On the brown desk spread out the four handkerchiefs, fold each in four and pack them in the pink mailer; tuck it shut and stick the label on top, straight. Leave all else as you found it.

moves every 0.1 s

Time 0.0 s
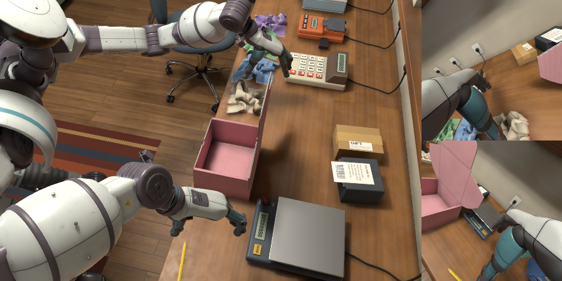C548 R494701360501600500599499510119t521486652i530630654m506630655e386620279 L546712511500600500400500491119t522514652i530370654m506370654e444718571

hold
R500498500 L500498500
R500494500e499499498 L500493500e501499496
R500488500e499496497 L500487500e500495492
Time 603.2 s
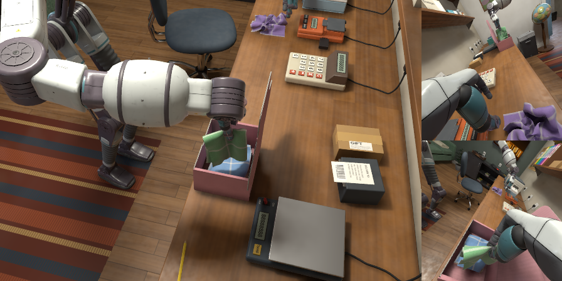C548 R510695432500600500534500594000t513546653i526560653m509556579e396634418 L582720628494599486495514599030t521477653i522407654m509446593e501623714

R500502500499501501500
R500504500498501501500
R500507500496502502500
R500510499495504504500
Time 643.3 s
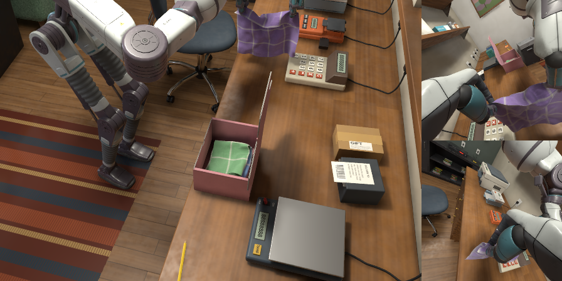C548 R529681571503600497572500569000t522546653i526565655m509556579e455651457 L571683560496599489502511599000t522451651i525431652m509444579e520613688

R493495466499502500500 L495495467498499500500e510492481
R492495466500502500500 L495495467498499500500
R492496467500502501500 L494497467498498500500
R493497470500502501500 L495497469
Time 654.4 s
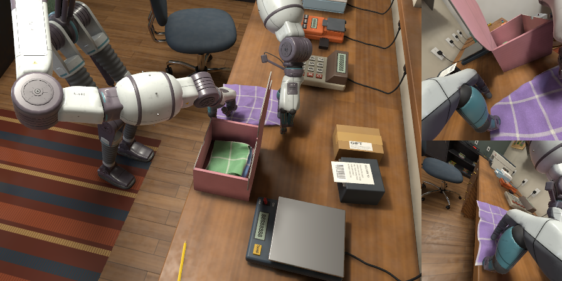C548 R510742490505600500564496577031t521521653i522591655m509554593e391664426 L560743484497600503502497600031t521477653i521405655m508446593e531639605

Rt500501500 L502501500497506500500
L502501500496508501500i500503500
Rt500502500 L502501500496508501500i500501500
L501501499497506500500
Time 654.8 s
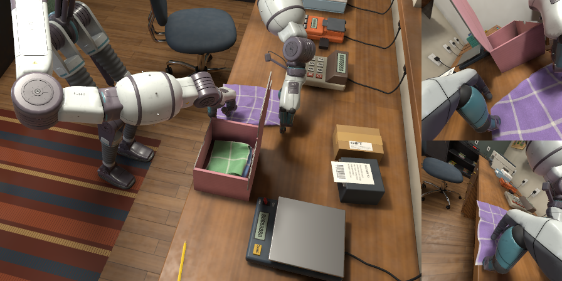C548 R509742490505600500564497577030t521522653i522591655m509554593e391664426 L560744484496600498512502599030t522477653i522408655m508446593e530646607

Rt500502500 L501501499498504500500i500499500
Rt501503500
L500502500
hold
Rt500503500
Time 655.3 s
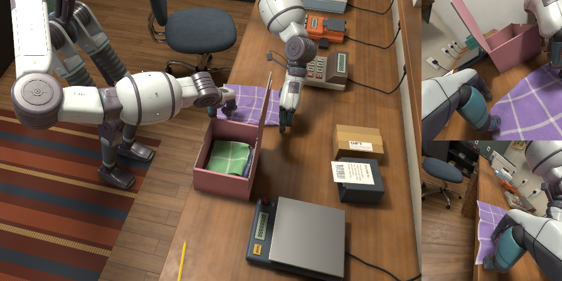C548 R509742490505600500564497577028t521524653i522591655m509554593e391663426 L560743484496600497515504599030t521477653i522407655m508446593e529647607

hold
Lt500497500i500504500
L501502501t500496500i501506500
L501502502t500496500
L501502503t500496500i501506500
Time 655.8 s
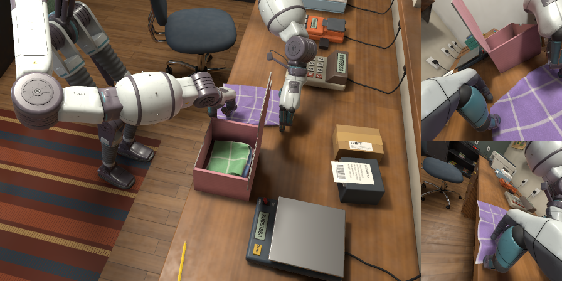C548 R509742490505600500564497577027t521525653i522591655m509554593e391663426 L560743484496600497515503599024t522474653i523412655m508446593e529647607

L501502503t499496500i500505500
L501502503i500505500
L501501503t499497500i500505500
L501502503t500497500i501505500
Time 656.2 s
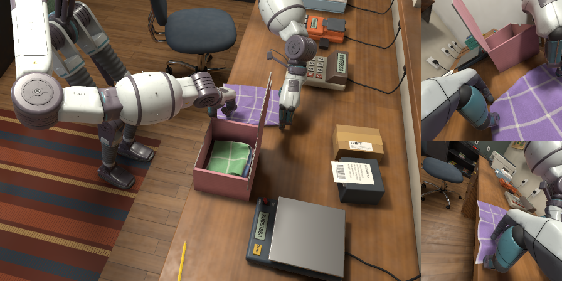C548 R509742490505600500564497577027t521525653i522591655m509554593e391664426 L560743486496600497515504599016t521469653i523418655m508446593e530647609

L501502503t500497500i500506500
L501501503t500497500i501505500
L501501503t500497500i501506500
L501502503t500497500i501506500
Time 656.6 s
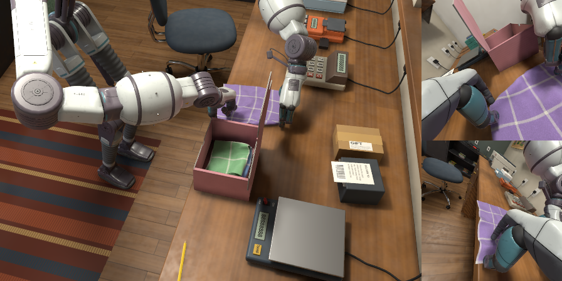C548 R509742490505600500564497577027t521525653i522591655m509554593e391663426 L561744487496600497515504599008t522464653i524425655m508446593e530647610

Rt501500501 L501502503t499497501i500505500
L500502503t499498501i500506500
L500502503t499497501i500506500
L501502503t500496500i501506500
